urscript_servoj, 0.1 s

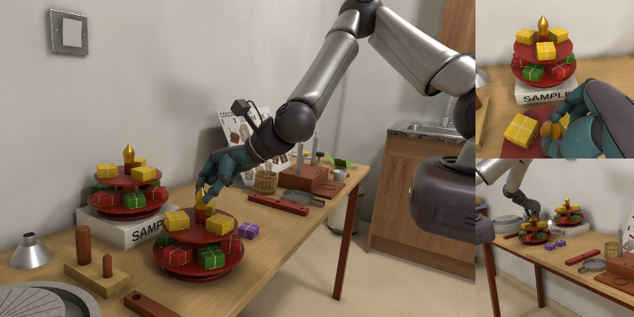R joints 21 58 58 121 44 -54 -16, 522 220 155, 24 50 -83, 90 -44 0, 10, tips 14 29 124, 15 64 125, 7 45 63, -10 43 56, -22 42 51. Torso joints 728. Base. Camera 136 725 395, 50 -83 -25, -84 -53 7
servoj([0.3696, 1.0056, 1.0148, 2.1188, 0.7742, -0.9354, -0.2769])
rq_move(228)
set_thumb([0.014, 0.029, 0.124])
set_index([0.015, 0.064, 0.125])
set_middle([0.007, 0.045, 0.063])
set_ring([-0.010, 0.043, 0.056])
set_little([-0.022, 0.042, 0.051])
set_torso([0.728])
set_base([0.000, 0.000, 0.0000])

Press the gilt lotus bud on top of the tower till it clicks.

servoj([0.3633, 1.0231, 1.0036, 2.1163, 0.7545, -0.9431, -0.2674])
rq_move(255)
set_thumb([0.019, 0.069, 0.105])
set_index([0.023, 0.027, 0.105])
set_middle([0.007, 0.045, 0.064])
set_base([0.000, 0.000, -0.0001])
